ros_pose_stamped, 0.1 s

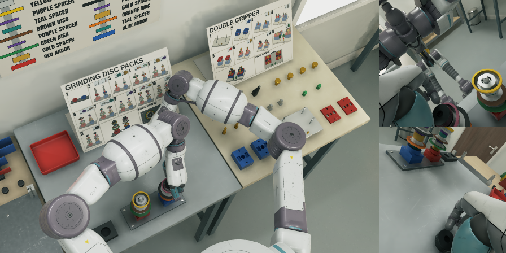R 810 -170 4, 0 1 -100, -34 94 1, 28, tips 24 24 133, 24 92 135, 8 54 92. L 555 -62 150, 1 1 -100, 98 -21 1, 30, tips 24 -23 133, 25 -92 135, 9 -56 86. Base. Camera 86 334 1676, 36 -33 -87, -50 -86 11
right_pose: {position: {x: 0.8104, y: -0.1702, z: 0.0037}, orientation: {x: -0.172, y: 0.985, z: 0.004, w: 0.002}}
right_gripper: {position: 0.0282}
right_thumb: {thumb_x: 0.0241, thumb_y: 0.0242, thumb_z: 0.1330}
right_index: {index_x: 0.0245, index_y: 0.0917, index_z: 0.1354}
right_middle: {middle_x: 0.0084, middle_y: 0.0539, middle_z: 0.0924}
left_pose: {position: {x: 0.5554, y: -0.0621, z: 0.1497}, orientation: {x: -0.777, y: -0.630, z: -0.010, w: 0.001}}
left_gripper: {position: 0.0300}
left_thumb: {thumb_x: 0.0241, thumb_y: -0.0233, thumb_z: 0.1332}
left_index: {index_x: 0.0245, index_y: -0.0917, index_z: 0.1351}
left_middle: {middle_x: 0.0089, middle_y: -0.0556, middle_z: 0.0860}
base: {forward: 0.0000, left: 0.0000, turn_left: 0.000}

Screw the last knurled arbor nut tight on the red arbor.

right_pose: {position: {x: 0.8110, y: -0.1695, z: 0.0030}, orientation: {x: -0.173, y: 0.985, z: 0.003, w: 0.001}}
right_gripper: {position: 0.0280}
right_middle: {middle_x: 0.0084, middle_y: 0.0541, middle_z: 0.0920}
left_pose: {position: {x: 0.5576, y: -0.0613, z: 0.1493}, orientation: {x: -0.591, y: -0.807, z: -0.002, w: 0.000}}
left_gripper: {position: 0.0273}
left_thumb: {thumb_x: 0.0242, thumb_y: -0.0245, thumb_z: 0.1332}
left_index: {index_x: 0.0245, index_y: -0.0906, index_z: 0.1350}
left_middle: {middle_x: 0.0089, middle_y: -0.0546, middle_z: 0.0916}
